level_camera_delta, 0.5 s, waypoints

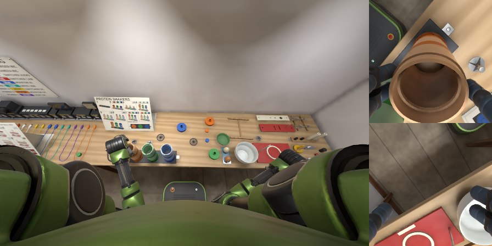R 519 755 93, 0 100 0, -88 0 48, 88, tips 0 -53 145, 12 52 147, -12 52 147. L -369 792 264, 1 100 0, -59 0 81, 72, tips 0 44 145, 12 -45 147, -12 -45 147. Base. Camera 968, 0 86 51, 100 0 0

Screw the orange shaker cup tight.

R500500500500500500501t500500500i500501500m500500500 L499500498500408500514t500508500i500494500m500494500 B500500500
